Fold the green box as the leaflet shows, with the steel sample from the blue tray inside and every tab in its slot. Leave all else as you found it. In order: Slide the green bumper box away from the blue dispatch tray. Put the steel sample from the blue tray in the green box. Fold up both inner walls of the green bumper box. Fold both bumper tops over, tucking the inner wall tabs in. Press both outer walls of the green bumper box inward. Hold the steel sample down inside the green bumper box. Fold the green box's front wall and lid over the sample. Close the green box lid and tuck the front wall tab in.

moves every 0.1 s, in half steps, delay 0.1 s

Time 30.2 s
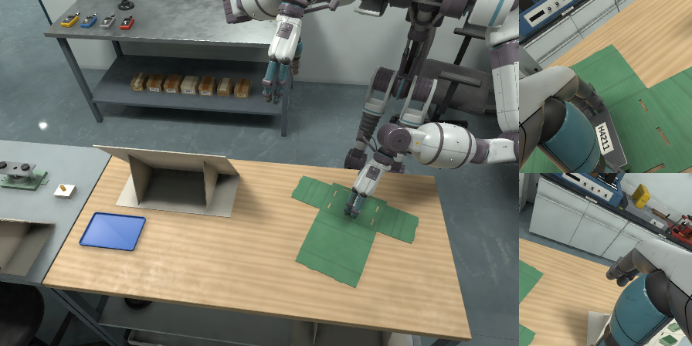C549 R514650461500600501454501411119t521487652i530630654m506630655e480646577 L576751434488599503547503588085t522493654i529389656m506388654e710716457

L500510500e501502503
Le501502503
hold
hold
hold
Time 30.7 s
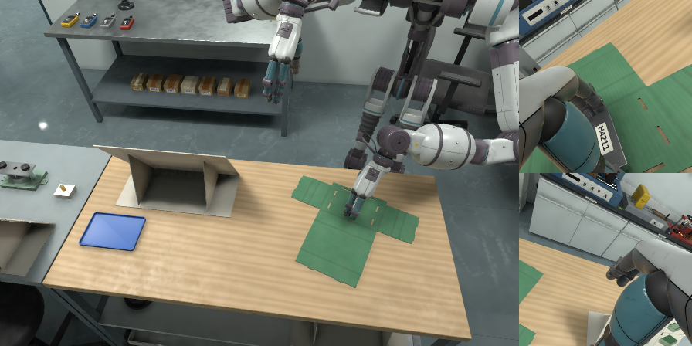C549 R514650462500600501454501411119t521487652i530630654m506630655e480646577 L576752433488599504548502588085t521493654i529389656m506388654e710716458

hold
R504508493497510489500t500503501i500497501m500497500 Lt500488500i500508500m500503500
R509516486496522478500t500506501i500493501m500493500 Lt500501500i500501500m500501500
R512524483494528471500t500510501i500490501m500490500 Li500499500m500499500
R510522480495528469500t500511501i500490500m500489500 Lt500501500
